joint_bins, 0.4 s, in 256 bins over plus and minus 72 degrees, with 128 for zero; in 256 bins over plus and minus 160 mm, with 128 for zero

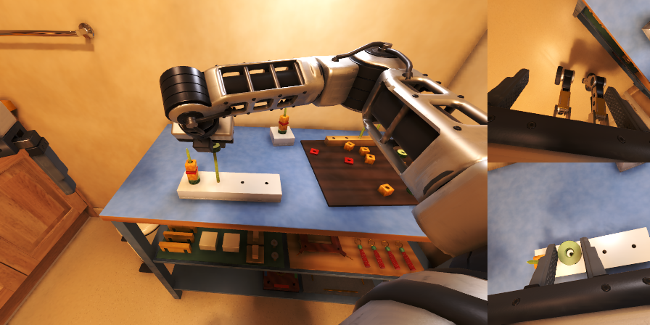R joints 97 32 -92 112 -121 101 106, 492 -142 991, 54 -29 -79, -49 -87 -1, 34. L joints 109 45 -88 108 -72 100 -115, 397 169 1054, 0 0 -100, 0 -100 0, 110. Torso joints 375. Camera 116 -37 1257, 68 -34 -65, -44 -90 0

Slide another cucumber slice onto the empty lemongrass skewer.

119 127 118 128 116 119 135 76 128 128 128 128 128 128 128 255 128
